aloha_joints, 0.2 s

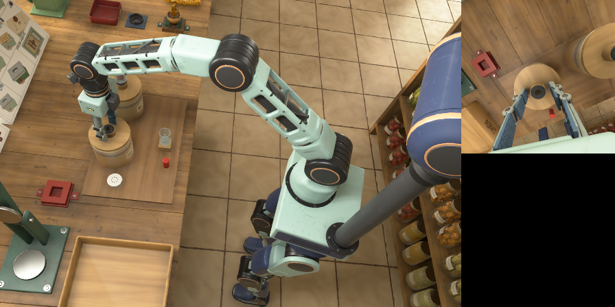R joints 2 46 6 68 -5 66 4, 647 17 166, 0 0 -100, 0 -100 0, 54. Torso joints 439. Base. Camera 235 551 1147, 4 -51 -86, -95 -28 12
[0.032, 0.807, 0.107, 1.187, -0.088, 1.152, 0.078, 0.39, 0.439, 0.000, 0.000, 0.000]

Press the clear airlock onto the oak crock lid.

[0.035, 0.773, 0.109, 1.170, -0.084, 1.203, 0.073, 0.39, 0.439, 0.000, 0.000, 0.000]
